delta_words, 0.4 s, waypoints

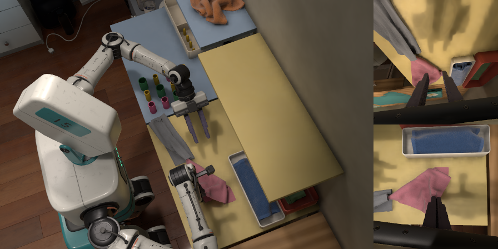R -68 1422 469, 19 97 11, 21 7 -98, 2. L -62 1390 679, 26 74 -62, 92 0 39, 37. Base. Camera 1515, -8 88 47, 100 9 0

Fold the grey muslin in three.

R left 15 up 12 away 4 tipaway 1 ccw 2 tipleft 6 close 2 L right 27 down 6 near 33 tipaway 0 close 3 B500500500
